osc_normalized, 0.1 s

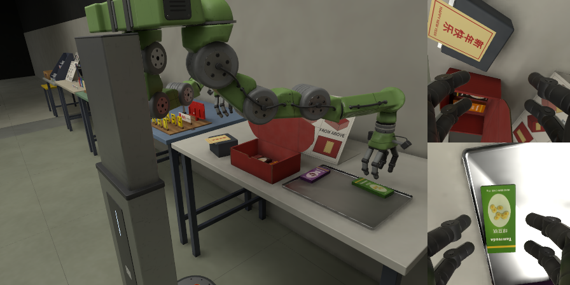R 645 -393 86, 0 0 -100, -99 13 0, 62, tips 18 -39 146, 18 39 147, -18 39 147, -18 -39 146. L 532 302 199, 8 -30 -95, 97 26 0, 66, tips 18 41 146, 18 -41 147, -18 -41 147, -18 41 147. Base. Camera -372 -832 598, 54 76 -36, 80 -60 -7

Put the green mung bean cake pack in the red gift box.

[-0.002, 0.026, -0.085, 0.000, 0.002, 0.011, -0.01, 0.000, 0.000, 0.000, 0.000, 0.000, 0.000, 0.000, 0.000, 0.000, 0.000, 0.000, 0.000, 0.000, 0.000, 0.000, 0.000, 0.000, 0.000, -0.05, 0.000, 0.000, 0.000, 0.000, 0.000, 0.000, 0.000, 0.000, 0.000, 0.000, 0.000, 0.000, 0.000, 0.000, 0.000]
